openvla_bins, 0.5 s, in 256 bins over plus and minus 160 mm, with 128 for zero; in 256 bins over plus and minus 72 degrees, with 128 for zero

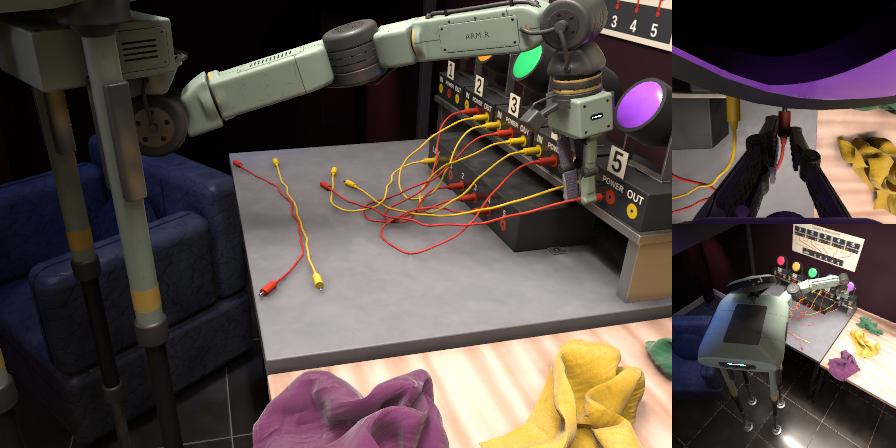R 369 -51 914, 21 90 38, 21 34 -92, 12. Base. Camera 516, 0 -90 -44

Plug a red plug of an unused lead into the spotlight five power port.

136 128 130 128 128 128 0 128 128 128
